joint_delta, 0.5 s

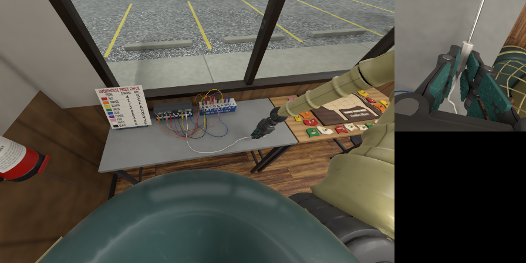R joints 127 47 -2 113 -62 -17 111, 571 -460 64, 6 17 -98, -100 0 -6, 13. Torso joints 810. Base. Head -6 55. Camera 119 -9 827, 57 -6 -82, -10 -99 0

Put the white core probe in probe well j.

R538714595468725410234488 T499 B500500500 E499500
